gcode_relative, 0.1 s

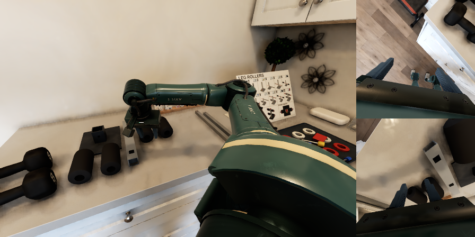R 444 -382 122, 18 -29 -94, 85 53 0, 46. L 415 251 213, 29 0 -96, 0 -100 0, 110. Base. Head -54 30. Camera 82 -74 460, 51 -70 -50, -81 -58 0

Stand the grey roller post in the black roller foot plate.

M100 (base) -1.1 -13.0 1.2
